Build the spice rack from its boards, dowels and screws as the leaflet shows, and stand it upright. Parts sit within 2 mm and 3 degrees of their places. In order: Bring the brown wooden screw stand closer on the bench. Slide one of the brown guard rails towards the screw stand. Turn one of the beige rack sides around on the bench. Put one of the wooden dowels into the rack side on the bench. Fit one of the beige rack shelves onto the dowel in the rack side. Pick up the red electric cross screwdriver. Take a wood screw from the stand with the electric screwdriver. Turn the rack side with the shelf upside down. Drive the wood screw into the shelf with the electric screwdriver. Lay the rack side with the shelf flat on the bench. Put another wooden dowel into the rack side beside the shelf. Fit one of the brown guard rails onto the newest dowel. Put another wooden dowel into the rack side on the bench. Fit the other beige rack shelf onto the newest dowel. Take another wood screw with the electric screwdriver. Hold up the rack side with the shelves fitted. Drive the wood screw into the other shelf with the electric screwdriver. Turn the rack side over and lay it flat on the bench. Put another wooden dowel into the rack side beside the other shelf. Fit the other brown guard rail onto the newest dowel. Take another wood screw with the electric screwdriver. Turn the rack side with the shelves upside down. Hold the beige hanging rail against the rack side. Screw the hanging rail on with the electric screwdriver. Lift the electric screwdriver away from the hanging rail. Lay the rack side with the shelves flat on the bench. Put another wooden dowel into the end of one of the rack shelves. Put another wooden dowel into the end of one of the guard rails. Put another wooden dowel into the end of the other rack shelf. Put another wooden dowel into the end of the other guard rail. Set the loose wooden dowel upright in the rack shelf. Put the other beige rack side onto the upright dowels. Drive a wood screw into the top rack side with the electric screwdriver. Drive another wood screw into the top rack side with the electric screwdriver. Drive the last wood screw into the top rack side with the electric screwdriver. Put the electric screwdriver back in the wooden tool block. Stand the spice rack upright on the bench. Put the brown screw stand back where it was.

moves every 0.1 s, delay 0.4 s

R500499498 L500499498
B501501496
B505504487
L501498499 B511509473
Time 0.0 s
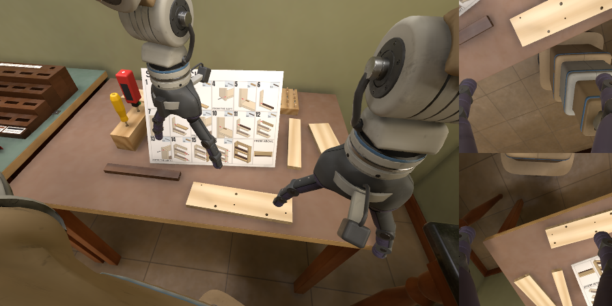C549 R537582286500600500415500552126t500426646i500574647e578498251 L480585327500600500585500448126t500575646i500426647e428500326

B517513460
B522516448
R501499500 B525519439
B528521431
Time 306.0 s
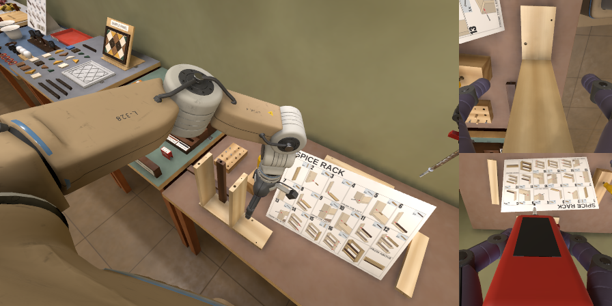C549 R591556307511597521420496560035t500474645i500525646e589489236 L523660336490599507443500418100t500559646i500442646e486562324

hold
L499498498
R499502498e502509505 L499502498e502507497
R499508498e505519508 L499509498e500519497
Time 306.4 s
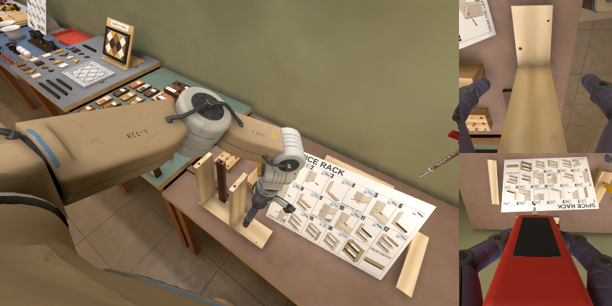C549 R591556307511597522420496560035t500474645i500525646e589489236 L523666335489599508441500419100t500559646i500442646e487565322

R499516499e506528509 L498517499e498529497
R499522499e506532509 L498522500e499533495
R498524498e506532508 L498524499e500533494
R498520498e503527506 L498521498e500528496
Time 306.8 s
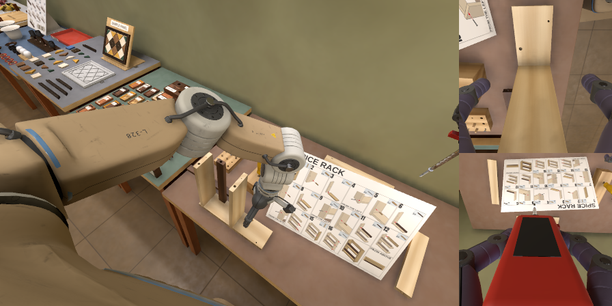C549 R592556307511597522420496560035t500474645i500525646e591491237 L524666335489599508441500419100t500559646i500442646e487568321

R498518498e500524504 L498518499e501525497
R498518498e498522503 L498518499e501525497
R498517498e497521503 L498517499e501524498
R499517498e498521503 L499518499e501524497
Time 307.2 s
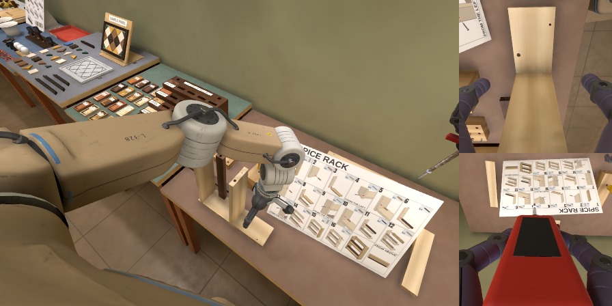C549 R592558307511597522420496560035t500474645i500525646e594495239 L523668335489599508441500419100t500559646i500442646e486572320

R499518498e498521503 L499518499e501525497
R499518498e497521502 L499517498e500524498
R498517498e496521502 L498517498e499525499
R498512499e494519502 L498513498e498524500
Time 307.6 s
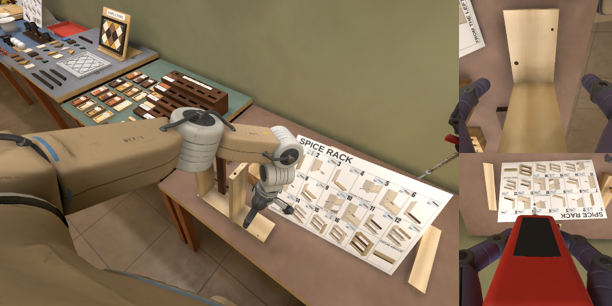C549 R591558307511597522420496560035t500474645i500525646e594496239 L523667335489599508441500419100t500559646i500442646e485575320

R498505499e496512503 L498506499e499517500
Re498505503
hold
hold
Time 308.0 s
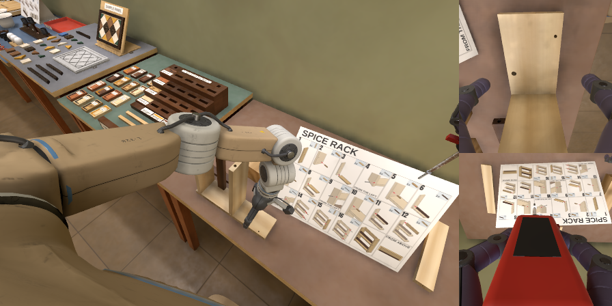C549 R591557307511597522420496560035t500474645i500525646e593495239 L523667335489599508441500419100t500559646i500442646e483576320

hold
R499499498 L506499496501501500500
L511499494501502500500
L508499495
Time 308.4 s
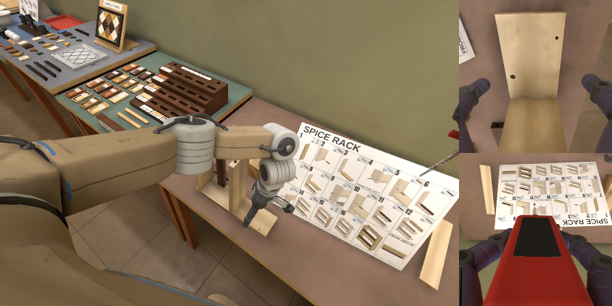C549 R591556307511597522420496560035t500474645i500525646e593494239 L523666335489599508441500419100t500559646i500442646e483576320

hold
L499498499500500500500
hold
hold
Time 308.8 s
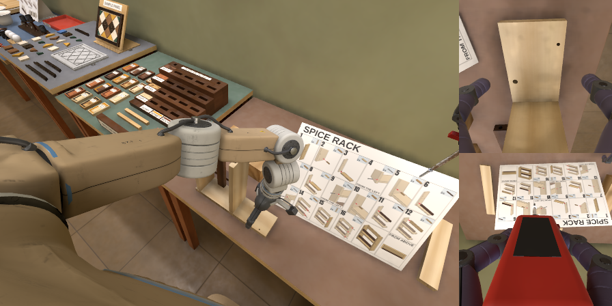C549 R591556307511597521420496560035t500474645i500525646e593494239 L526666333489599509439501420100t500559646i500442646e487575317

L498499498
Le501504497
Le499507497
Le498509497
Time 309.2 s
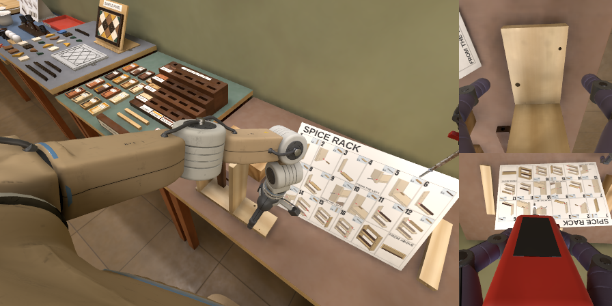C549 R591556307511597522420496560035t500474645i500525646e593494239 L527666334489599509439500420100t500559646i500442646e487575317

Le497510496
Le496510496
Le496510496
Le496511495
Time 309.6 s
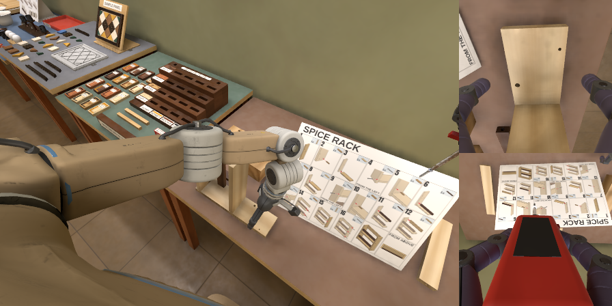C549 R591556307511597522420496560035t500474645i500525646e593494239 L527666333489599509439500420100t500559646i500442646e486578316

L498505499
L497513500
L496519500
L496521500500500500500
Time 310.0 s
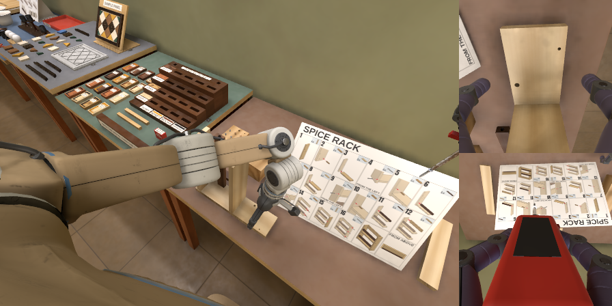C549 R591556307511597521420496560035t500474645i500525646e593494239 L527666334489599509439500420100t500559646i500442646e484582314

L497518500
L497514500500501499500
L497508500
hold
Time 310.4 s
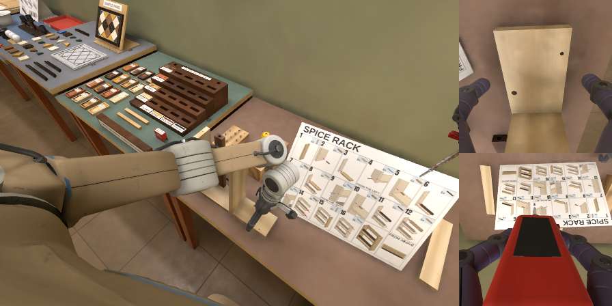C549 R591556307511597522420496560035t500474645i500525646e593494239 L526674334488599508440500420100t500559646i500442646e484585312

L498499499
hold
Lt500498500i500504500
Lt500495500i500507500
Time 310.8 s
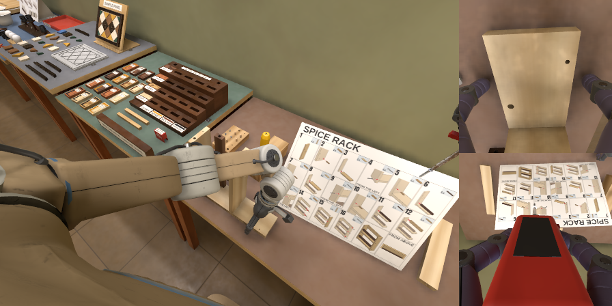C549 R591556307511597522420496560035t500474645i500525646e593494239 L525678334489599508439500421100t500559646i500442646e484585311

hold
Li500507500
Lt500498500i500507500
Lt500498500i500507500
Lt500497500i500506500
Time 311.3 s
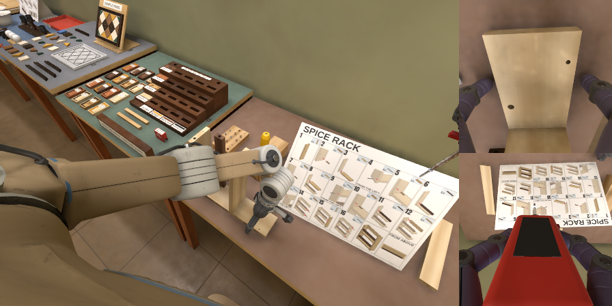C549 R591556307511597522420496560035t500474645i500525646e593494239 L525679334489599508439500421091t500555646i500447646e484586311

Lt500496500i500501500
Lt500496500
Lt500496500
Lt500496500
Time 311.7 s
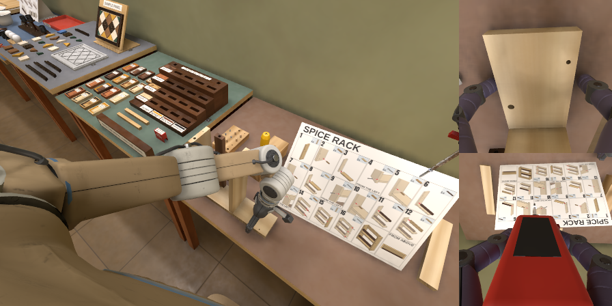C549 R591556307511597522420496560035t500474645i500525646e593494239 L525679334489599508439500421082t500552646i500453646e484586311

Lt500499501i500504501
Lt500482499i500529496
Lt500465493i500551484
Lt500455487i500561474
hold
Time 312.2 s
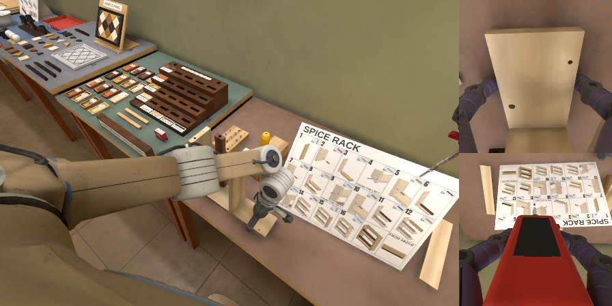C549 R591556307511597522420496560035t500474645i500525646e593494239 L525679334489599508439500421078t500548646i500453646e484586311

Lt500454485i500561472
Lt500455486i500562472
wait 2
L500494497
L503490494499500499500
L508485491498500497500
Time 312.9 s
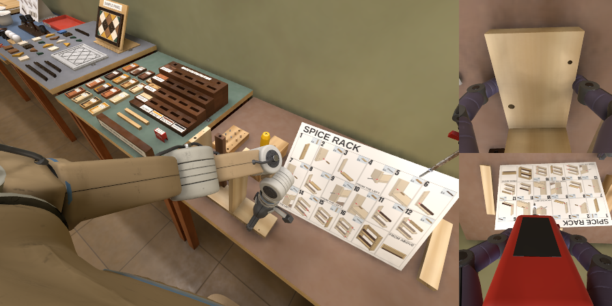C549 R591556307511597522420496560035t500474645i500525646e593494239 L525679334489599508439500421072t500545646i500456646e484586311

L512480488497500496500
L517473484496500494500
L522467480494500493500
L522467479494500493500
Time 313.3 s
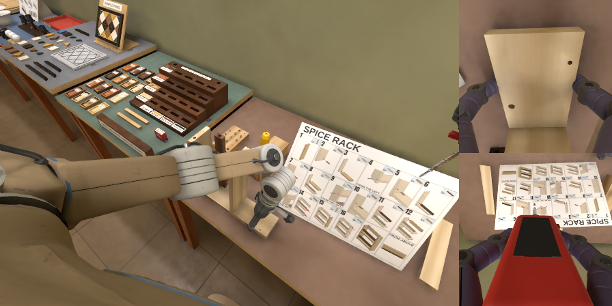C549 R591556307511597521420496560035t500474645i500525646e593494239 L527676333491599507439500421072t500545646i500456646e483586312

L520471481495500493500
L519472483496500494500
L521471483496500493500e511479508
L521471481495500493500e510470514
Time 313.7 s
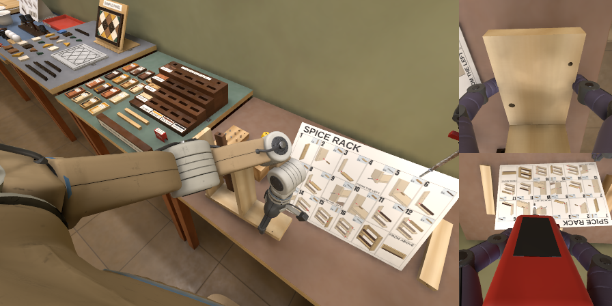C549 R591556307511597522420496560035t500474645i500525646e593494239 L536664325500600500439500421072t500545646i500456646e484584312

L519471480494501494500e508471513
L523468477493500492500e508478508
L529464474493500490500e508478506
L532463471492500489500e511477504
